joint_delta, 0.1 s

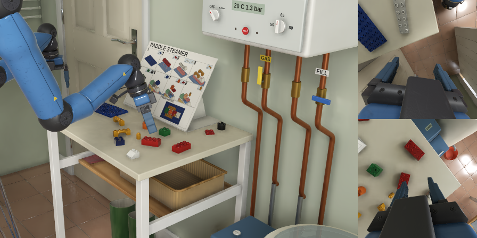R joints -9 17 96 -18 -103 36, 564 -211 84, 19 -28 -94, -56 -82 13, 54. L joints 20 21 96 1 -112 -145, 536 376 105, 8 1 -100, -81 59 -6, 94. Torso joints 678. Base. Camera -406 -1350 677, 65 67 -35, 72 -69 2

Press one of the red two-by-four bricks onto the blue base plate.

R462522464482500682500
